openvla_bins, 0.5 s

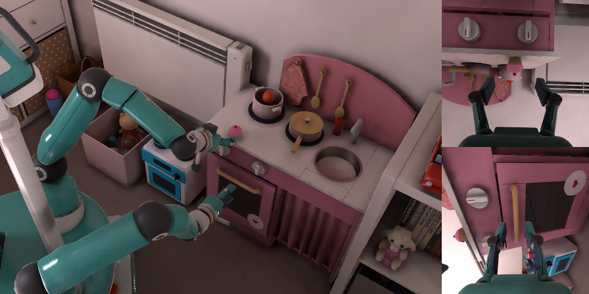R 29 156 1577, 54 -39 75, -18 81 55, 36. L 8 -40 1495, 47 -16 87, -82 -44 37, 77. Camera 1625, 3 -69 -73

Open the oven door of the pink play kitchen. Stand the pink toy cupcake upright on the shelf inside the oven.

136 122 139 128 128 128 94 136 125 142 128 128 128 204
